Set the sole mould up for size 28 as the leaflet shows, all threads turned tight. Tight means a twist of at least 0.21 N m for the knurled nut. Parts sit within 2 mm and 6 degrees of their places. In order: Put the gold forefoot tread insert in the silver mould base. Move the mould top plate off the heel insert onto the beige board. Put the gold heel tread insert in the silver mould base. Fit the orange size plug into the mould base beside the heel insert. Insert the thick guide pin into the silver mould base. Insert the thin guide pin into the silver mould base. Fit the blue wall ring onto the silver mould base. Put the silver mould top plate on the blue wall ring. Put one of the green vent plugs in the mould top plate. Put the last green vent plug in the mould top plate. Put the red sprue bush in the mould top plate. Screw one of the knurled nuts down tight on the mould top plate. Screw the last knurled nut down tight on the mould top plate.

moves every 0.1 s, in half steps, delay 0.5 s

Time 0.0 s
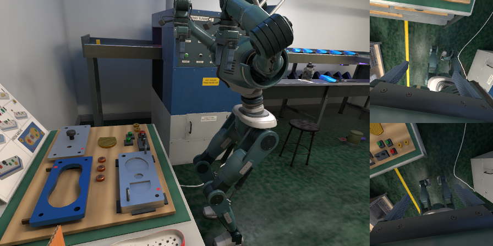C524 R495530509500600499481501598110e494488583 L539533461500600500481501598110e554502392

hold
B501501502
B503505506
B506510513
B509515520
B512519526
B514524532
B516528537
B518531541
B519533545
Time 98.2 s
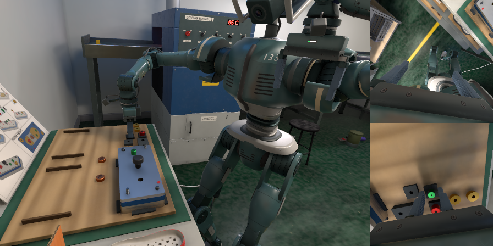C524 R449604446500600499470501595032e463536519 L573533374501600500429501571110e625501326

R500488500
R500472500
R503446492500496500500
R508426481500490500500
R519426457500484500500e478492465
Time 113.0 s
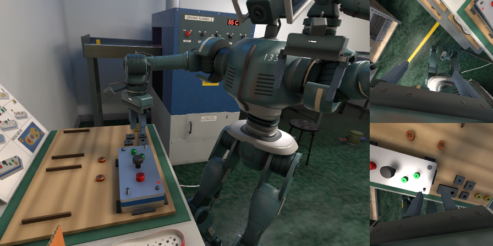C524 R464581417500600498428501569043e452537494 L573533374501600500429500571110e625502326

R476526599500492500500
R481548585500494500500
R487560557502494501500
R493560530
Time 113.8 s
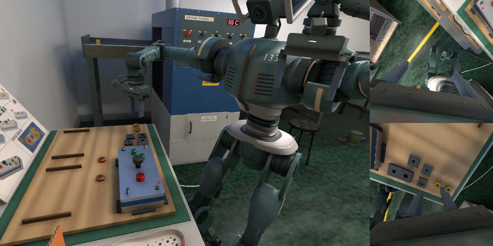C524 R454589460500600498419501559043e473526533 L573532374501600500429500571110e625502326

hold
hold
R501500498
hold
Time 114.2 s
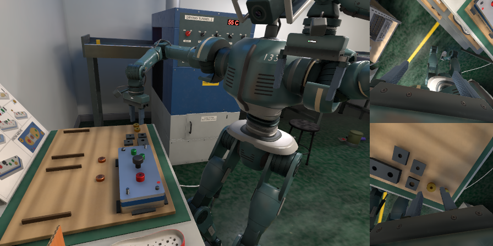C524 R453598462500600499418501557043e473526533 L573532374501600500429501571110e625502326

hold
hold
R500508500
R502518501
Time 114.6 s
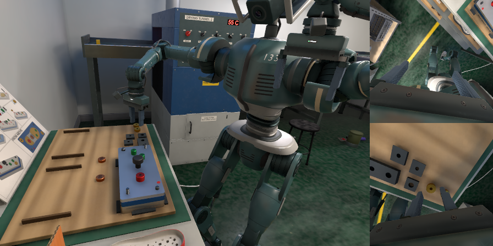C524 R453599462500600499418500557043e473526533 L573533374501600500429501571110e625502326

R502528501
R500532500
R501526498
R500518500
R500510500500502500500
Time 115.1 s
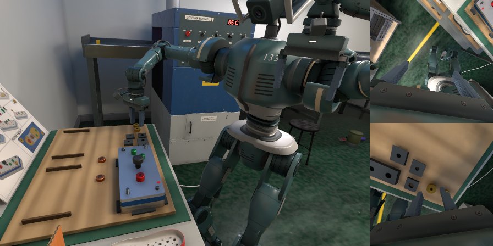C524 R454600462500600499418501557043e473526533 L573533374501600500429501571110e625502326

hold
R500502500
hold
R500500500500500500460
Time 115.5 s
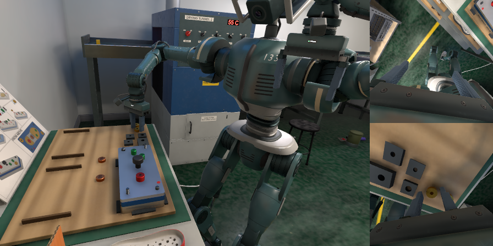C524 R454606462500600499418500557043e472528532 L573533374501600500429501571110e625502326

R500500500500500500460
R500500500500500500460
hold
hold
hold
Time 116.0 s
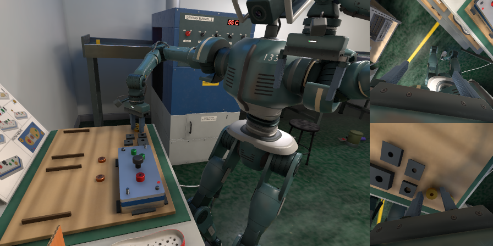C524 R454607462500600499419501558040e472528532 L573533374501600500429501571110e625502326

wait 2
R500486500
R500470500500498500500
R501444496500494500500
R504422488500488500500
R512414467500484500500
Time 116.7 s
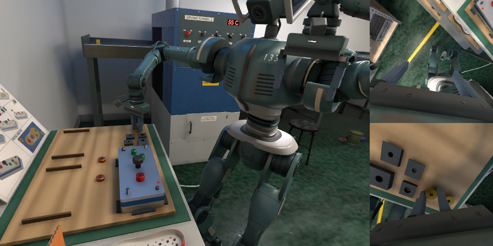C524 R454607462500600499419501558027e472528532 L573533374501600500429501571110e625502326

R517422446500480500500
R523446426500478500500
R528470412500476500500e439526420
R533488403500476500500e440528405
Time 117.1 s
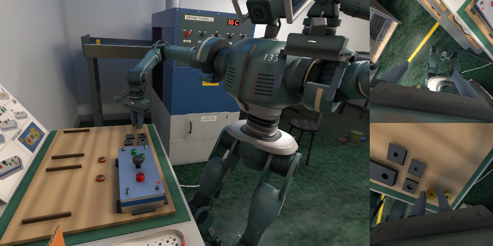C524 R454598461500600499417500555027e473526533 L573533374501600500429501571110e625502326

R534496401500476500500e446528397
R535502402500476500500e455530394
R534500401500476500500e463522390
R533502406500478500500
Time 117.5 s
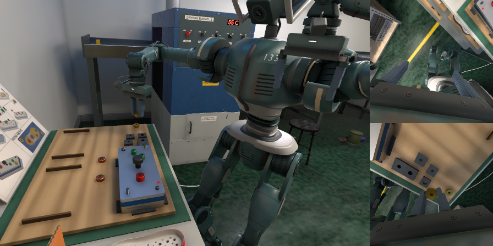C524 R458584449500600499409500542027e464531522 L573533374501600500429501571110e625502326

R531506412500482500500
R525512427497486500500
R518518447497490500500
R510520473
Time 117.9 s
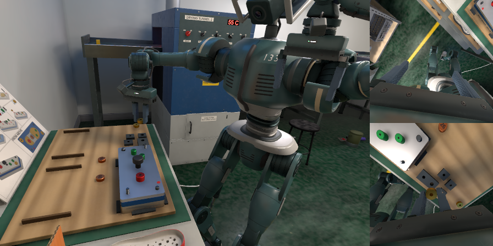C524 R465583428500600499403500525027e453537499 L573532374501600500429501571110e625501326

R504518491
R500514500
R499508502
hold
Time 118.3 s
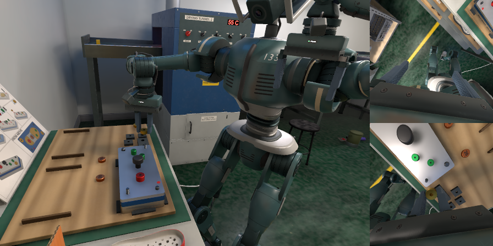C524 R472584410500600499401500513027e451540481 L573533373501600500429501571110e625501325

R500500500
hold
hold
R500504500
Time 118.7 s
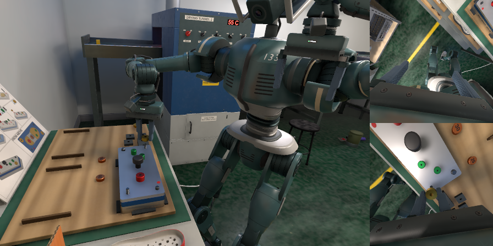C524 R472588408500600499401500512027e451541480 L573533374501600500429501571110e625501326

R500508500
R500510500
R500510500
R500510500
R500508500
R500508500
